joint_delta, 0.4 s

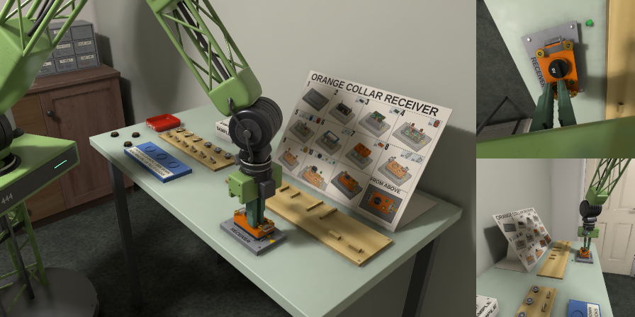R joints 1 42 104 0 35 31, 852 -15 860, 0 0 -100, 52 85 0, 9. Torso joints 589. Camera 1069 -729 1410, -30 84 -46, 94 33 -1

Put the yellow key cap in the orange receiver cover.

R500501501500498500515
